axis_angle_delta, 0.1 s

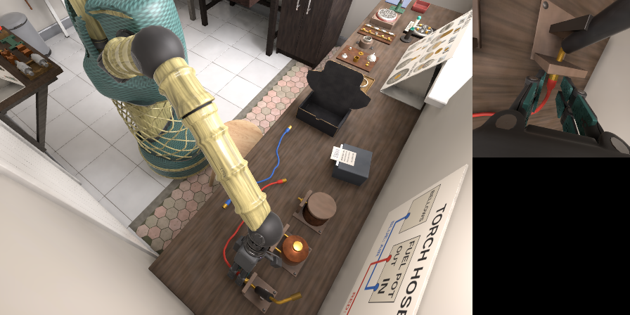R 773 -733 60, -13 -41 -90, -26 -86 43, 30. Base. Camera 805 -814 889, -20 47 -86, 93 37 -2

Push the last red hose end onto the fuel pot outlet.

position: -0.1 -0.1 0.0; rotation: -0.67 0.49 -0.57 0.1
base: 0.0 0.0 0.0
